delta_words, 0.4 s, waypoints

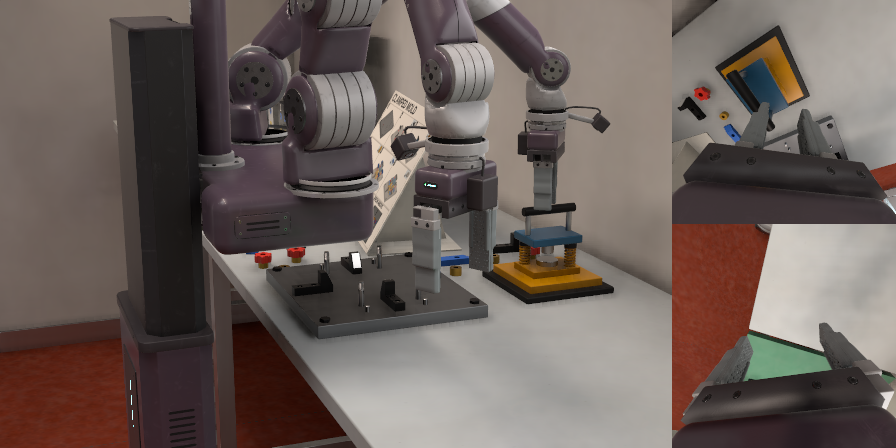R 131 363 1162, 0 100 0, 66 0 75, 94. L 350 426 1759, 1 100 -1, -34 -1 -94, 42. Base. Camera 592, 0 26 97, 100 1 0

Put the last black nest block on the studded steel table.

R right 1 tipaway 0 L left 9 down 13 away 111 ccw 13 B500500500
